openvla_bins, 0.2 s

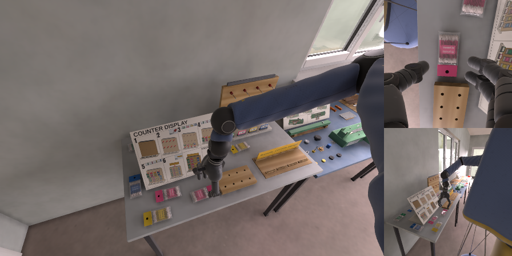R 65 252 770, -11 73 67, -33 -67 67, 68, tips 0 -46 177, 15 45 178, -15 44 178. Base. Camera 1592, 0 -71 -70

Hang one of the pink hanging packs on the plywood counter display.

127 132 132 128 128 128 115 128 128 128 128 128 128 128 128 128 128 128 128
